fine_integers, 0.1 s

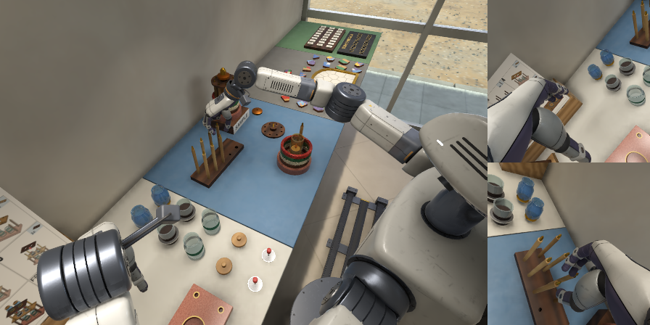R 711 20 195, 0 0 -100, 56 83 0, 29, tips 15 25 124, 24 69 125, 6 69 125, -10 40 66, -21 39 59. L 411 471 329, 0 0 -100, -100 0 0, 96, tips 15 12 123, 21 -106 124, 4 -106 125, -13 -107 122, -28 -104 102. Base. Camera 122 426 792, 51 -44 -74, -68 -73 -3
71071,2034,19470,9180,30038,-38,2889,1535,2500,12443,2381,6897,12514,600,6882,12537,-980,4025,6579,-2133,3877,5936,41108,47086,32935,-22210,22216,3,9600,1500,1196,12309,2111,-10565,12424,396,-10618,12530,-1256,-10691,12154,-2815,-10436,10223,0,0,0

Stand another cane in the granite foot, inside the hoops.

71091,1936,17970,9192,30031,-31,1960,1535,3000,12443,2381,6496,12514,600,6382,12537,-986,4105,6583,-2107,3879,5938,41109,47074,32936,-22206,22218,5,9600,1500,1196,12309,2111,-10564,12424,396,-10618,12530,-1256,-10691,12154,-2815,-10436,10223,-4,9,-1
